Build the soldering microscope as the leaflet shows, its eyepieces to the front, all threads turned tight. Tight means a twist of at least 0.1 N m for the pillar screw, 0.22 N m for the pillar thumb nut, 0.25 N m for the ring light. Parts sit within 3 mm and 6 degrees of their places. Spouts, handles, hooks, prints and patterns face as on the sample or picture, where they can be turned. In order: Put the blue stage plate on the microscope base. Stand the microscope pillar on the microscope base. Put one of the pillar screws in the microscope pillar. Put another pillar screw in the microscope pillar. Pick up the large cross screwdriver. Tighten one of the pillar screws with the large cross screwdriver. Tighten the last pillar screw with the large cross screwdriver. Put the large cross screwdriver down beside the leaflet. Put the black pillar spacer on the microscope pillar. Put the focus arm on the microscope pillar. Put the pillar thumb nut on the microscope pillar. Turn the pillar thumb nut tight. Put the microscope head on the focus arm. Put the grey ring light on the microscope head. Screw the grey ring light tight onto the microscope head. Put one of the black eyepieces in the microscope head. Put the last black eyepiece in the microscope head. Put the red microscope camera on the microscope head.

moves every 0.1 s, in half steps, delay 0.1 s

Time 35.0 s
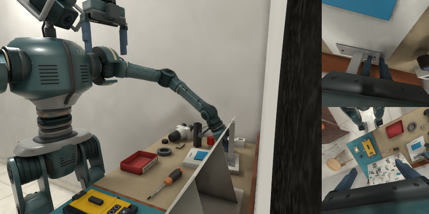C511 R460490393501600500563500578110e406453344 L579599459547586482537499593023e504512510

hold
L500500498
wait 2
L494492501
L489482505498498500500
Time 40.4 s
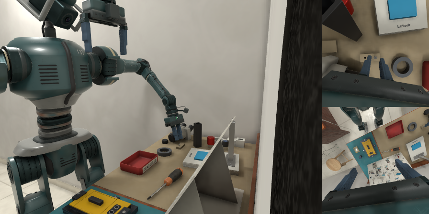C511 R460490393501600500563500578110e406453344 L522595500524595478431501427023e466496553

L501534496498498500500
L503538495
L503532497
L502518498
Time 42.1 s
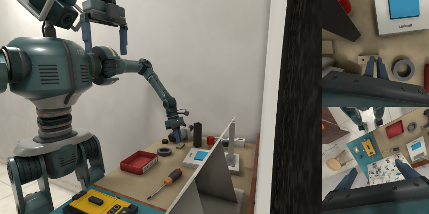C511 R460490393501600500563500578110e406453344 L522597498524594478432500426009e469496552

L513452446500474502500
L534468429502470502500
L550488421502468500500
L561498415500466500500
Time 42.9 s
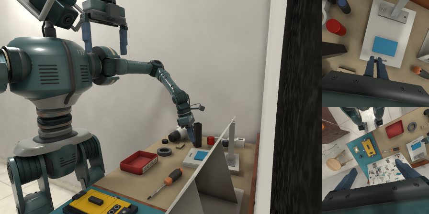C511 R460490393501600500563500578110e406453344 L538587469530595490468500405009e491500534

L564500418500468498500
L569500423500470498500
L572506429500474498500
L580510435500478498500
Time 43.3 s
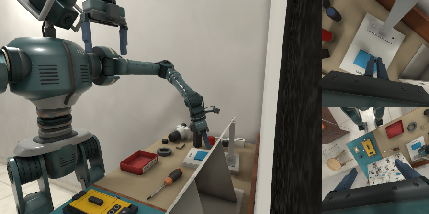C511 R460490393501600500563500578110e406453344 L552587452532595497492500400009e504501514

L581514441500482498500
L562520458500488498500
L543526474500494498500
L523520491500498498500
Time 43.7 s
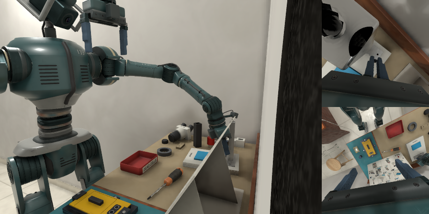C511 R460490393501600500563500578110e406453344 L567590439532595501506499400009e509506494

hold
L502498500500500498500
L500498500
L500500500
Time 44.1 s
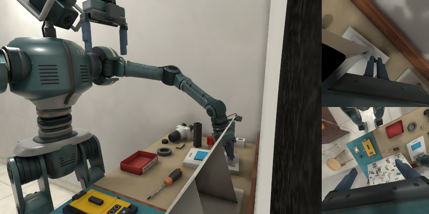C511 R460490393501600500563500578110e406453344 L570592438533594501507499400009e510509491

L500502502e502494498
L500512502504500499500
L502520500506500499500
L500524500
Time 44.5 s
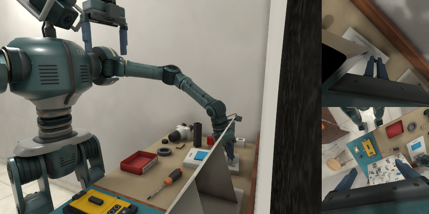C511 R460490393501600500563500578110e406453344 L570593438533594502507500400009e510508490

L502518500
hold
L500502500
hold
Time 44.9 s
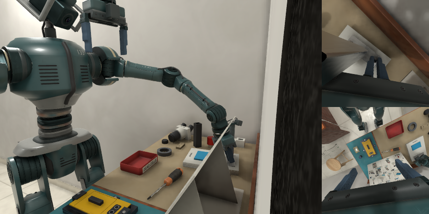C511 R460490393501600500563500578110e406453344 L570597438533594504507502400009e510510487

hold
L500504502
L500510500
L500512500
L500510500
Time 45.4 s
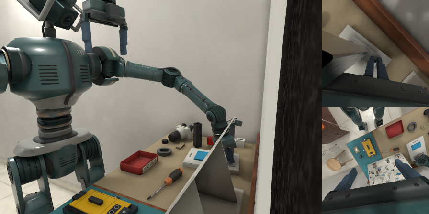C511 R460490393501600500563500578110e406453344 L570598438533594504507501400009e509511487

hold
hold
L500504500500500500514
hold
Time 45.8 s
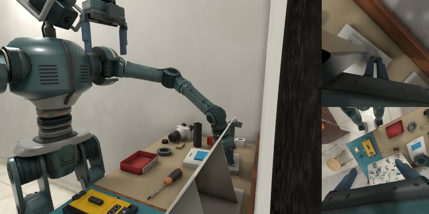C511 R460490393501600500563500578110e406453344 L570599438533594504507501400009e509512487

hold
hold
hold
hold
L498490498
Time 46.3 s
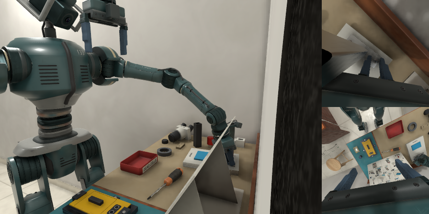C511 R460490393501600500563500578110e406453344 L570599438533594504507501400023e509512487

L492480500
L477466509500500502500
L460460523501500504500
L443456537499500506500
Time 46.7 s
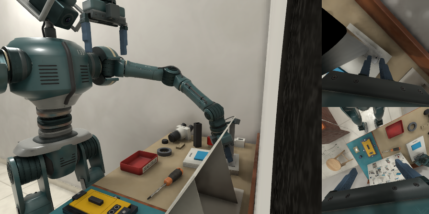C511 R460490393501600500563500578110e406453344 L567594439533594504507502400023e510509490

L432458546499500506500e487462581
L430452546499500506500e482466578
L430446546500500508500e476466579
L437436540498500511500
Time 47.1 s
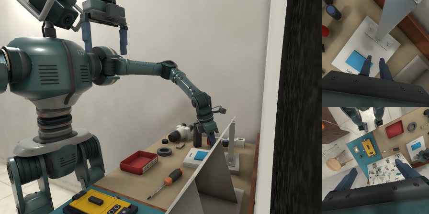C511 R460490393500600500563500578110e406453344 L553584449529596503506501400023e507502506

L444430533500500510500
L456418522500500508500
L468412513500498508500
L491410496500498510500
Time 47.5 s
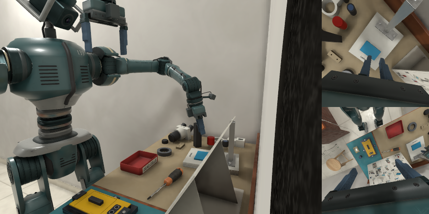C511 R460490393501600500563500578110e406454344 L542568455524597502506501400023e501497520

L510416481500500510500
L523430472
L525450474499500504500
L517474484e510486479
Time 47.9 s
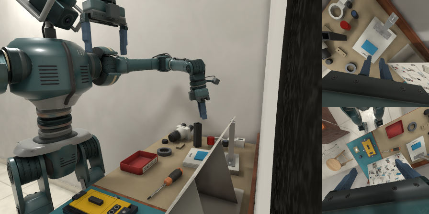C511 R460490393501600500563500578110e406454344 L544552451518598502507501400023e502493519

L507492494500500502500
L502500500
hold
hold
hold
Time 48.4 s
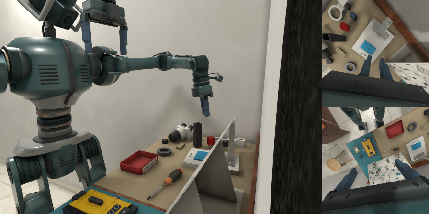C511 R460490393501600500563500578110e406453344 L546550450517599502507501400023e503491516

B501502500
B502507500
B505515500
B507522501
B509528501
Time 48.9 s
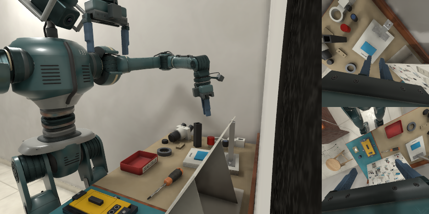C511 R462490394501600500563499578110e408453346 L548549451517598502507501400023e506491518

B510531501
B511533500
B510532500
B509529501
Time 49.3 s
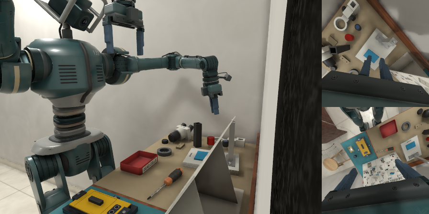C511 R474490402501600500562500578110e420453353 L559549460517599502507501400023e517491526

B508524501
B506518501
B503510500
hold
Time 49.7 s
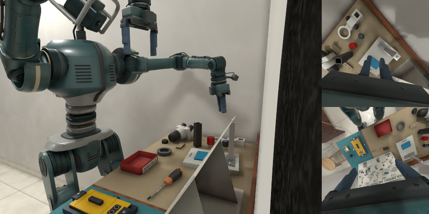C511 R484490409500600500562500578110e429453360 L569550466517599502507501400023e526491532

hold
hold
hold
hold
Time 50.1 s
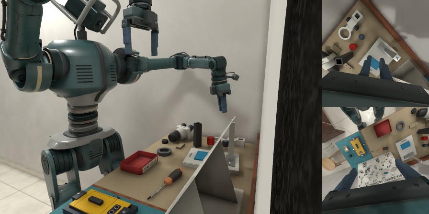C511 R484490409501600500562500578110e430453360 L569549467517599502507501400023e526491533

hold
hold
R506530501500514500460
R513560503502528500460
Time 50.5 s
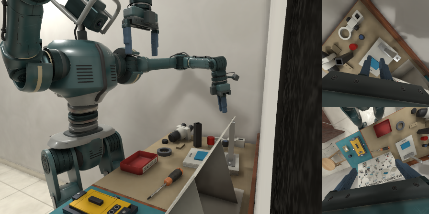C511 R484490409501600500562500578110e430453360 L569550467517599502507501400023e526491533

R517576504502534500460
R517580504502536500460
R518582506502538500463
R518582506502538500500e514520499
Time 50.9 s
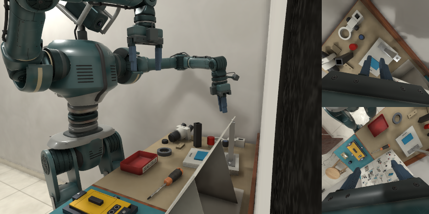C511 R487505410501600501579499562083e433458359 L569550467517599502507501400023e526491533

R518582506502538500500
R520580506502538500500
R518580506502538500500
R517582504502538500500
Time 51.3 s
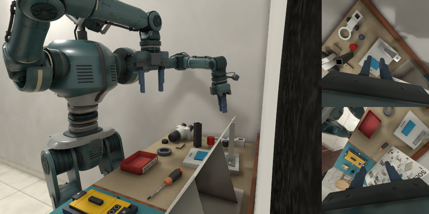C511 R491523411501600502593498537055e436463359 L569550467517599502507501400023e526491533

R519582504502538500500
R520582506504536499500
R518582506504538499500
R517582504502538500500e523530511
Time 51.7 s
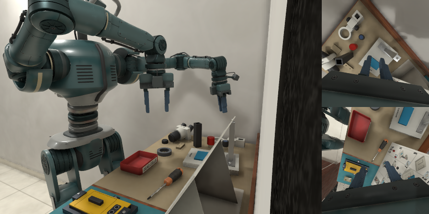C511 R495541412502600503599498510055e441471359 L569550467517599502507501400023e526491533

R519582504502538500500
R520580506502538500500
R518582506502538500500
R518582506502538500500
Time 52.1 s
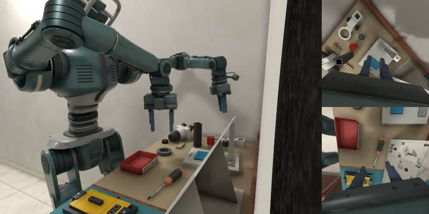C511 R499558413503600504598498482055e446478362 L569550467517599502507501400023e526491533

R517582504502538500500
R520582506504538499500
R520584506504538501500
R517584504502534502500
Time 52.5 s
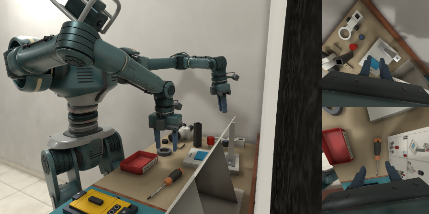C511 R503576414504600505589499455055e451489366 L569550467517599502507501400023e526491533

R511580504502524500500
R509570504502514498500
R504542501500506500500
R502512500500502500500
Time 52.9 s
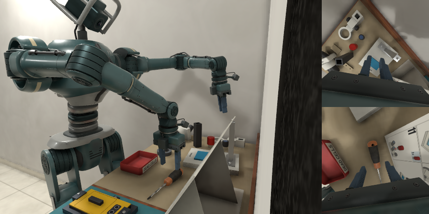C511 R505593415505600506579500439055e454500370 L569550467517599502507501400023e526491533

R500500500
hold
R500504500500500500490
R502526500
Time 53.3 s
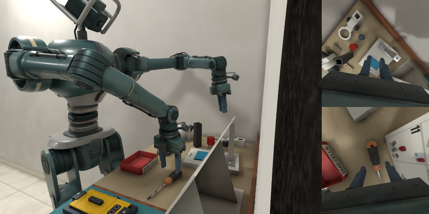C511 R506595415505600506579500438055e454502370 L569550467517599502507501400023e526491533

R502548500
R500554500
R500548500
R500530500
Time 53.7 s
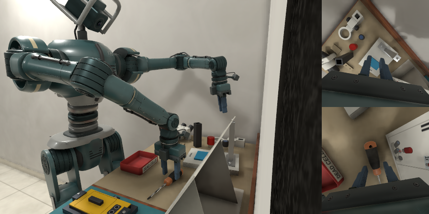C511 R506603415505600506579500438045e454507372 L569550467517599502507501400023e526491533

Re506500509
hold
R500498500500500498460
R500500500500500498460
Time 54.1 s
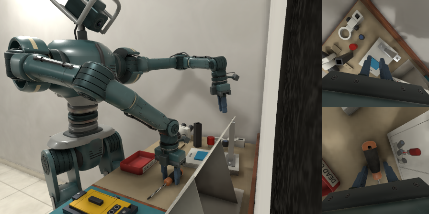C511 R506607415505600506579500438045e455509374 L569550467517599502507501400023e526491533

R502500500500500500460
R500500500500500502465
hold
R500500500
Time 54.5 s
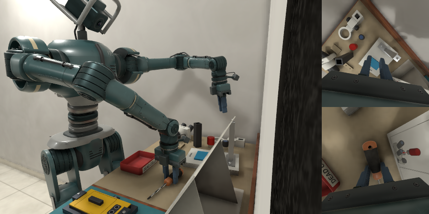C511 R506607415505600506579500438031e455509374 L569550467517599502507501400023e526491533

hold
hold
R500488500 L474486483491508506534
R500474500500500498500 L448472466482518512500
R505450503507498494500 L435462457476522513500
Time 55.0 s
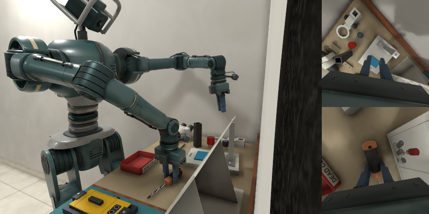C511 R506605415505600506579500438031e455509374 L566548464514599497503497400028e526491534

R510432506517494492500 L433462455474522514500
R516424509524492489500 L431462456474522514500
R519422512530490485500 L431462456474522514500
R519420512531490483500 L433460455474522514500
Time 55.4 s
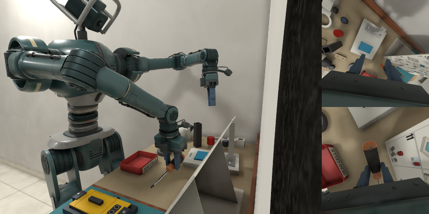C511 R508591417511597519581502442031e452502366 L551539455503597478487478403057e524491537

R519420512533490481500 L433460455474522512500
R517420513533490481500 L431458454472522512500e494494510
R517422513531490481500 L431460456472522512500
R519420512531490481500 L431460456472522510500
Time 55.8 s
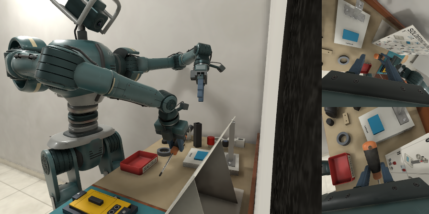C511 R512574419522588542586503449031e444501356 L536531445489591460475458413057e523491539

R519420512531490481500 L435466457473520508500
R517418511531492481500 L445488455477514507500
R517418511530492479500 L458512458485508505500
R516426509529492482500 L478516474
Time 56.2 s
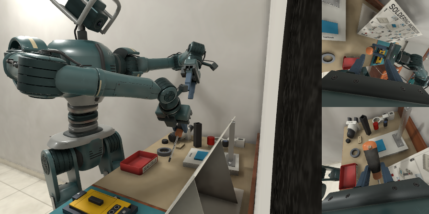C511 R516557422530572562589501455031e437504350 L523526436478582446467442425057e523491539

R514436507525494484500 L494508491498502500500
R509460504516496488500 L500502500
R503486503
R500498502500500500500
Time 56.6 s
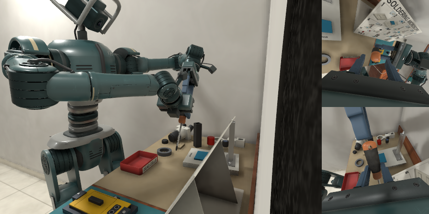C511 R519546423534559573591498459031e434509348 L522528434477581445466441427057e524492538

hold
hold
L499508494501492506500
L497518486501486512490
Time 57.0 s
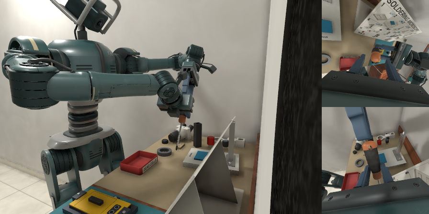C511 R519546424534559573591498459031e434509348 L522528434477580445467441427057e524492538

L494528481501488512500
L491532479500492508500
L489534478501494504500
L489528480
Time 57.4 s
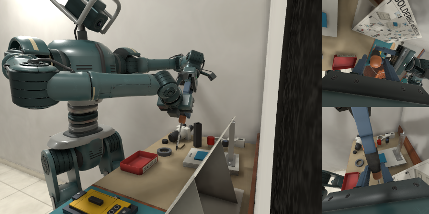C511 R519546424534559573591498459031e434509348 L520534429476579444478439424047e525493536

L493516487
hold
hold
L500500502500500500460
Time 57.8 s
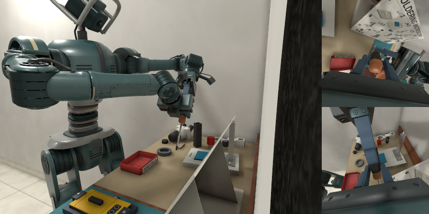C511 R519546424534559573591498459031e434509348 L519537427476579444478439424047e526494533

L500500500500500500460
L500500500500500500460
hold
hold
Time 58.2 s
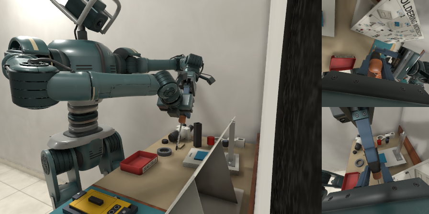C511 R519546424534559573591498459031e434509348 L519537427476579444478439424029e526494533

hold
hold
hold
R500500500500500500524
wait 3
